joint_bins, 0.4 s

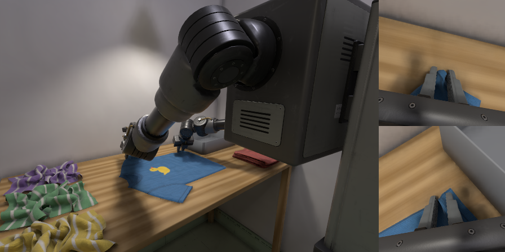R joints 53 -7 -53 41 -8 -62 69, 749 -38 17, 60 -13 -79, -21 -98 0, 17. L joints 47 8 -26 47 -12 -53 40, 793 253 16, 61 9 -79, 14 -99 0, 20. Torso joints 765. Base. Camera -194 462 391, 84 -50 -21, -51 -86 2

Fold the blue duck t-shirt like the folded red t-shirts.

129 126 126 125 129 128 128 24 128 128 128 128 128 128 128 24 128 128 128 128
